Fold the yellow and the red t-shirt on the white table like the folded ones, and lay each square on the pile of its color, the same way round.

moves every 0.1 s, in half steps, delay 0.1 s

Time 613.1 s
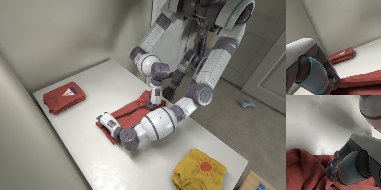C548 R521696409471591531509535407000t520557653i534562654m506564655e499675517 L452702374458578546570561461000t518452653i528442653m506439655e583654393

R497510487496506503500e487488494 L509506491499502502500
R495508487496508503500e494492495 L507504490
R497508487497508501500 L507504490501502503500
R497510492 L505508494
R496506494499502502500 L503504495
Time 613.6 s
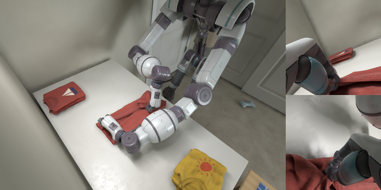C548 R521698405472591531501533406000t520557653i534562654m506564655e496673515 L455704371456577547567562460000t518452653i528442653m506439655e582653392

hold
hold
hold
hold
hold
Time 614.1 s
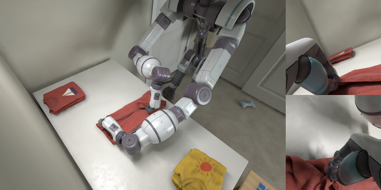C548 R520699405471591531500532405000t520557653i534562654m506564655e497673514 L455704370456577547567563460000t518452653i528442653m506439655e581653392

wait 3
Rt503517492i495489495m500495496 Lt506479492i501510495m500505496
Rt502498498i496502498m499505498 Lt505494498i501495500m500494499
Rt502486500i498514500m500514499 Lt504509500i501485502m500488500
Rt503479502i499517500m500517500 Lt503513501i501483502m500488500
Rt503481502i499514501 Lt502514501i500488501m500487500
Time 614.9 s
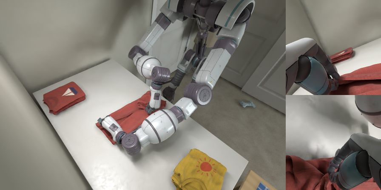C548 R520699405471591531500532405001t521550652i531571654m506573654e497673514 L455704370456577547567563460003t521454652i530433654m506430654e581653392

Rt500488501i498508500 Lt500506501i500491500m500493500
Ri499503500
hold
hold
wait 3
R501500498498502499500 L502500496498500499500
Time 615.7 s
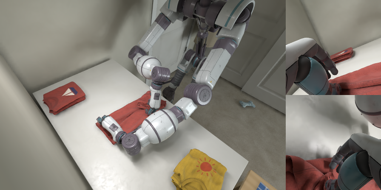C548 R520699405471591531500532405028t522534653i530582654m506582655e497673514 L455704370456577547567563460023t521464653i530421655m506421654e581653392

R504502497497502496500 L505500494496500498500
R505502494494500495500 L508500488494500495500
R508502488490500493500 L513500482491500491500
R510502485487500489500 L518494478488498488500
R513498482486498487500 L521490479486496484500e539488466
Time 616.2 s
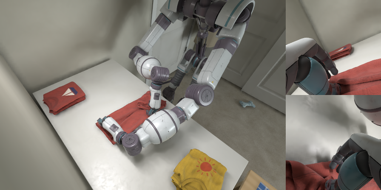C548 R522699402476594526501527404028t522534653i530582654m506582655e498674516 L457704367460581543570557457023t521464653i530421655m506421654e583652391

R512488481485498486500 L522480482485494481500e545486462
R508476484483500485500 L523470480485492481500e547484463
R495466497485500486500 L526470484487488480500e553486464
R474452512486498487500 L527466486489486481500e559484462
R458446522488496488500 L531466491490484484500e558482464
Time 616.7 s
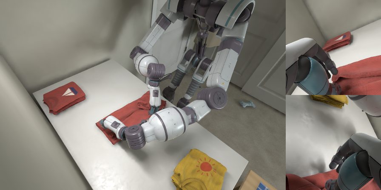C548 R523693399488599513505513401028t522534653i530582654m506582655e499677520 L464698361473592528582537457023t521464653i530421655m506421654e596649381

R447450530488496488500 L534466494490484484500e559478467
R444464528489496490500 L536468495490484484500e554474467
R447486527493498492500 L537476498490484484500
R446498523495498496500 L538482496492484485500
R443500521499496497500 L538482496491482487500
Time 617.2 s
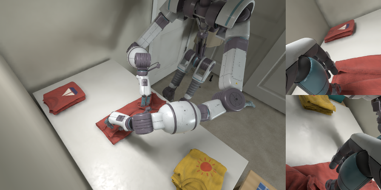C548 R510684406497600503509503400028t522534653i530582654m506582655e492675531 L474691359484598515593520468023t521464653i530421655m506421654e611643372

R441502520499496497500 L542490501491480487500
R439504519499498497500 L544492502492478489500
R435508519499498497500 L546494502492480489500
R434508517496498498500 L547494505492480489500
R439508515496498498500 L543496508492482489500
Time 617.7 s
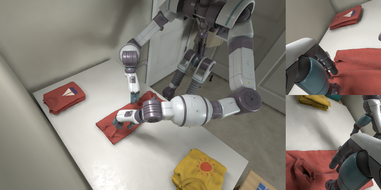C548 R493685411499600501512501401028t522534653i530582654m506582655e486672540 L486688359493600505599507485023t521464653i530421655m506421654e624637366

R449510513 L537498507494486490500
R462508510500498500500 L527500504496490494500e521486493
R475506506 L516500503498494495500
R487504503 L509500500499496497500
R496502500500500500500
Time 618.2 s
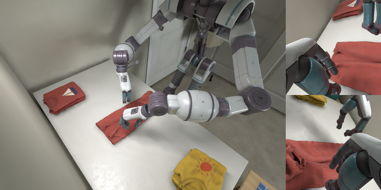C548 R482687413500600500514500401028t521534653i530582654m506582655e483669545 L494687360500600500600500496023t521464653i530421655m506421654e632634364

R500500500
hold
hold
R499502497 L504500506500498500500
R497504492 L510500516500496500500
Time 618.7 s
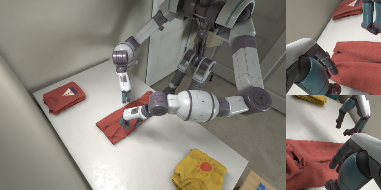C548 R482687413500600500514500401028t521534653i530582654m506582655e483669546 L494687360500600500600500496023t521464653i530421655m506421654e633634364

R495508484 L521502530500492500500
R492512476500498500500 L532502545500486500500
R490516471 L538506554500480500500
R491518469500498500500 L538510559500478500500
R490522471500496500500 L533514559500478500500
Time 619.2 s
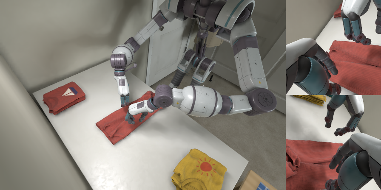C548 R480691408500600500515500401028t521534653i530582654m506582655e484669541 L501689371499600500600501509023t521464653i530421655m506421654e640635365

R490522475 L531516555501478498500
R490524479499498502500 L526520551501478498500
R494526481 L522522546500478500500e510520512
R495528487498498499500 L515526541500478500500
R497528492498496499500 L511526537500478500500
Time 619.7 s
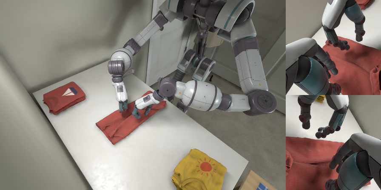C548 R478696402500600500517500401028t521534653i530582654m506582655e485669535 L508693383500600500596500528023t521464653i530421655m506421654e646641368

R497530496 L506530532500480500500
R500530500 L502534528500480500500
R500530500 L500542522501482498500
R500528500 L497548521501484498500
R500522500 L496542513500488500500
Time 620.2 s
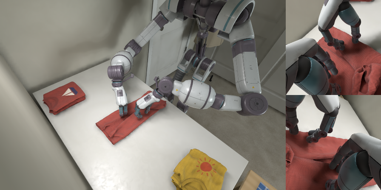C548 R478705401501600500519500402028t521534653i530582654m506582655e487671535 L510703392500600500588500547023t521464653i530421655m506421654e645650374

R500516500 L496530509500492500500
R500508500 L499514502
L500506500
hold
Rt500499500
Lm500500501
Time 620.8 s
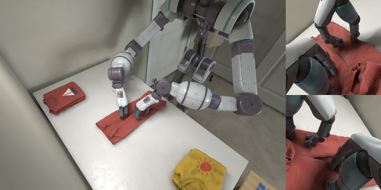C548 R478707401500600499519499402027t521534653i530582654m506582654e488672536 L509709394500600500586500551022t521464653i530421655m506421654e643655377

L501502498
L504502497
Ri500501501 L505502494t500499500
Rt500498501 L510502489i500501500
L512502486e513488491
L513502486i499501500
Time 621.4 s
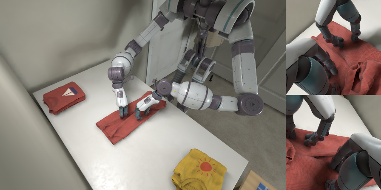C548 R478707401500600499519499402027t521534653i530582655m506582654e488672536 L510709393500600500586500551021t521463653i530421655m506421655e645654376

L513502486t500501500
L513502486
L512502486
L511504487
L510504489t499501500i501499500m500499500
